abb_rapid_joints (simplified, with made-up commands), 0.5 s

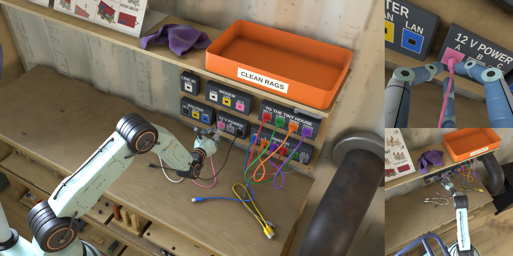R joints 21 48 100 -28 -62 111, 702 -173 135, 99 6 -9, 5 -99 -12, 21, tips 0 -18 146, 16 10 146, -16 9 147. Torso joints 283. Base. Camera -348 -690 1298, 61 37 -70, 51 -86 0
MoveAbsJ [21.1,47.9,99.5,-27.8,-62.5,111.0], v10, fine, tool0;
g_MoveTo 20.8;
Set_thumb [0.0,-18.5,146.4];
Set_index [15.9,9.5,146.2];
Set_middle [-15.8,9.0,146.8];
Set_torso [283.2];
Set_base [0.0,0.0,0.0];

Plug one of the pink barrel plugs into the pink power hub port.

MoveAbsJ [21.3,47.7,99.7,-28.1,-62.6,111.2], v10, fine, tool0;
g_MoveTo 3.6;
Set_thumb [0.0,-10.2,146.4];
Set_index [8.8,5.7,146.3];
Set_middle [-6.2,3.3,146.3];
